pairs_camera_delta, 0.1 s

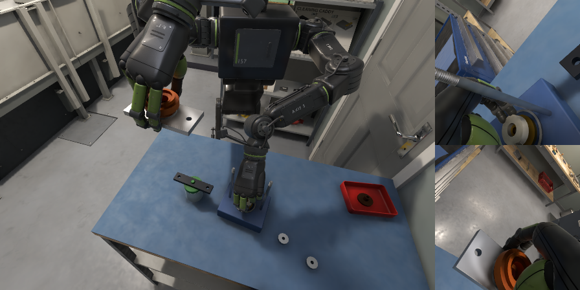R -93 -59 362, -17 61 77, -39 68 -62, 53, tips 15 12 124, 23 80 125, 6 80 125, -10 43 56, -22 42 51. L 84 161 619, 15 72 68, 39 -68 63, 33, tips 15 -20 124, 24 -68 125, 6 -68 126, -10 -42 56, -22 -42 51. Base. Camera 639, 2 -67 -74

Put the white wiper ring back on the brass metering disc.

R: position x=+0 y=-1 z=-1 grip=-15 thumb thumb_x=+0 thumb_y=+16 thumb_z=-2 index index_x=+0 index_y=-7 index_z=-1 middle middle_x=+0 middle_y=-8 middle_z=-2 ring ring_x=+0 ring_y=+0 ring_z=+0 little little_x=+1 little_y=-1 little_z=+1 | L: position x=+0 y=+3 z=+3 rotation rx=+0.0 ry=-0.1 rz=+0.0 grip=-15 thumb thumb_x=+1 thumb_y=-9 thumb_z=-1 index index_x=-1 index_y=+5 index_z=-1 middle middle_x=+0 middle_y=+5 middle_z=-1 ring ring_x=+0 ring_y=+0 ring_z=+0 little little_x=+0 little_y=+0 little_z=+0 | base forward=+0 left=+0 turn_left=+0.0
